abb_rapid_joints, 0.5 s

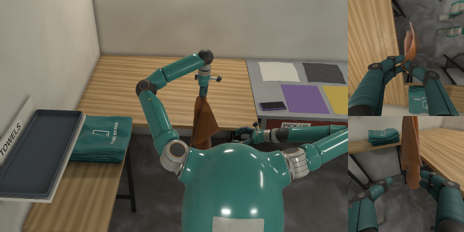R joints 86 89 -81 136 50 -1 116, 424 -64 897, 30 88 -37, 94 -33 -1, 57, tips 0 -38 146, 12 37 147, -12 37 147. L joints 133 60 -69 94 106 -103 58, 509 115 1089, 14 0 -99, -98 16 -14, 0, tips 0 3 145, 12 -11 146, -12 -10 146. Torso joints 386. Base. Camera -869 194 2074, 77 3 -63, 5 -100 0
T_ROB_R: MoveAbsJ [86.4,88.5,-81.1,136.1,50.3,-1.2,116.2], vmax, fine, tool0;
T_ROB_R: g_MoveTo 57.3;
T_ROB_R: Set_thumb [0.0,-37.7,145.6];
T_ROB_R: Set_index [11.5,36.8,146.8];
T_ROB_R: Set_middle [-11.5,36.6,146.6];
T_ROB_L: MoveAbsJ [132.6,60.0,-68.8,94.3,106.2,-103.5,57.5], vmax, fine, tool0;
T_ROB_L: g_MoveTo 0.0;
T_ROB_L: Set_thumb [0.0,2.8,145.2];
T_ROB_L: Set_index [11.5,-10.6,146.5];
T_ROB_L: Set_middle [-11.5,-9.6,145.8];
Set_torso [386.1];
Set_base [0.0,0.0,0.0];

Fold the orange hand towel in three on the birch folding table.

T_ROB_R: MoveAbsJ [120.6,82.1,-117.2,125.1,42.8,14.9,128.3], vmax, fine, tool0;
T_ROB_R: g_MoveTo 45.5;
T_ROB_R: Set_thumb [0.0,-29.0,144.6];
T_ROB_R: Set_index [11.5,30.1,146.3];
T_ROB_R: Set_middle [-11.5,29.4,146.1];
T_ROB_L: g_MoveTo 0.3;
T_ROB_L: Set_thumb [0.0,-22.1,129.3];
T_ROB_L: Set_index [11.5,9.1,137.0];
T_ROB_L: Set_middle [-11.5,8.1,136.9];
Set_base [0.2,0.0,0.0];
